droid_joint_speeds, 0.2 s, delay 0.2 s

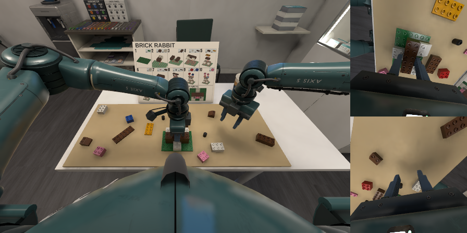R joints 103 50 -113 112 -87 75 104, 423 -217 821, 0 0 -100, -70 -71 0, 46. L joints 93 14 -105 103 -90 75 -1, 380 -7 793, 0 0 -100, 100 0 0, 34. Torso joints 290. Base. Head 0 49. Camera 107 0 1215, 66 0 -75, 0 -100 0

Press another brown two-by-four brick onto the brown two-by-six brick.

[0.00, 0.00, 0.00, 0.00, 0.00, 0.00, 0.00, 0.59, 0.11, 0.00, 0.12, -0.08, 0.15, 0.12, -0.11, 0.69, 0.000, 0.000, 0.000, 0.00, 0.00, 0.00]
